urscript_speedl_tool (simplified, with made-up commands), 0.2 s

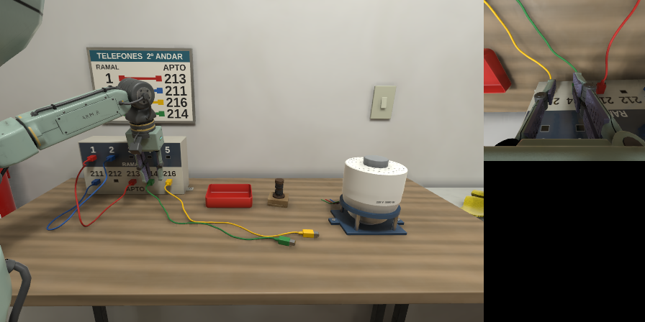R -265 269 734, 1 97 24, -100 0 2, 30. Base. Camera 362, 0 29 96, 100 -1 0

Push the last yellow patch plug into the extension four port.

speedl(in_tool([0.083, -0.205, -0.034, 0.14, 0.03, 0.65]), a=5)
rq_move(183)
set_base([0.000, 0.000, 0.00])
